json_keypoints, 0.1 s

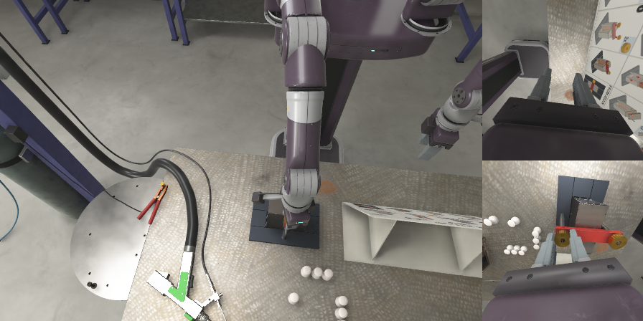R 583 -124 180, 0 0 -100, -96 -27 1, 29. L 334 244 215, -1 0 -100, 99 -14 -1, 43. Base. Camera 878 -188 953, -51 -10 -85, -14 99 -3
{"right": {"points": [583.4, -123.6, 299.9, 606.4, -117.3, 179.8, 559.2, -130.8, 180.1]}, "left": {"points": [335.4, 244.5, 334.5, 365.8, 239.6, 214.3, 303.2, 248.4, 214.8]}, "base": [0.0, 0.0, 0.000]}

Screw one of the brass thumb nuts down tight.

{"right": {"points": [583.4, -123.8, 299.9, 593.3, -126.5, 180.0, 573.7, -122.5, 179.9]}, "left": {"points": [335.4, 244.4, 334.5, 365.7, 239.5, 214.3, 303.2, 248.3, 214.8]}}
